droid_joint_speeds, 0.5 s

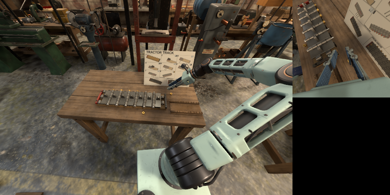R joints 73 54 61 99 -8 48 -86, 535 -103 111, 25 58 -77, 91 -40 0, 34. Torso joints 360. Base. Camera -4 129 641, 64 -5 -77, -8 -100 0

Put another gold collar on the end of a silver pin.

[-0.14, 0.39, 0.01, -0.57, -0.08, 0.61, -0.43, 0.76, 0.000, 0.000, 0.000, 0.000]
